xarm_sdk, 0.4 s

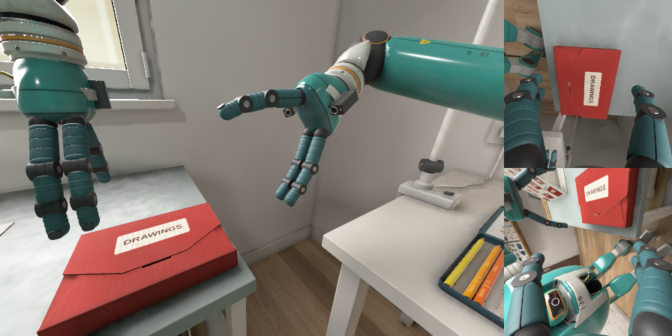R 419 -16 903, -43 71 -56, 22 -52 -83, 126, tips 0 -75 146, 12 74 147, -12 75 146. L 402 210 863, -4 -2 -100, 87 49 -5, 126, tips 0 75 145, 12 -74 147, -12 -74 147. Base. Head 0 20. Camera 191 0 971, 94 0 -34, 0 -100 0
right.set_servo_cartesian([418.6, -15.9, 902.8, -124.2, 3.8, 28.4])
right.set_gripper_position(850)
right.move_thumb(0.0, -75.3, 145.7)
right.move_index(11.5, 73.8, 146.7)
right.move_middle(-11.5, 74.5, 146.4)
left.set_servo_cartesian([401.8, 209.8, 862.8, -177.3, -0.1, 119.4])
left.set_gripper_position(850)
left.move_thumb(0.0, 75.4, 145.3)
left.move_index(11.5, -74.2, 146.8)
left.move_middle(-11.5, -74.0, 146.7)
base.move(0.0, 0.0, 0.0)
head.move(0.1, 19.9)

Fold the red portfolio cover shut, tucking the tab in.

finish()
